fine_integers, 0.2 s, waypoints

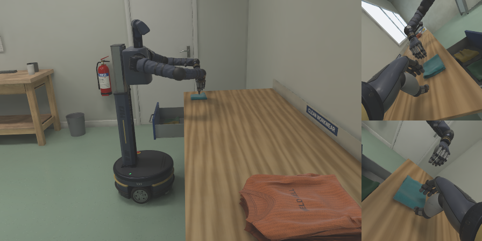R 508 54 880, -1 19 -98, -3 98 19, 46, tips 15 16 124, 21 77 125, 4 77 125, -13 78 121, -28 80 109. L 493 291 914, 4 -40 -92, -10 91 -40, 38, tips 15 -21 125, 21 -73 126, 4 -73 125, -13 -74 122, -28 -75 109. Base. Camera 479 -2319 1490, -5 94 -34, 100 4 -4
50751,5427,88006,526,-31186,-3054,4568,1465,1649,12402,2113,7728,12523,371,7706,12530,-1271,7761,12148,-2784,7985,10915,49303,29098,91386,-1596,30558,-6378,3754,1462,-2076,12457,2104,-7316,12561,430,-7345,12517,-1256,-7396,12170,-2778,-7549,10935,0,0,0

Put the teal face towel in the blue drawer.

50697,6393,87481,517,-31221,-3049,4542,1477,1626,12402,2110,7740,12523,374,7712,12526,-1269,7780,12150,-2783,8002,10913,49183,30204,91822,-1471,30664,-5866,3777,1475,-2051,12459,2101,-7323,12559,433,-7352,12514,-1253,-7402,12166,-2772,-7567,10934,0,-1,3
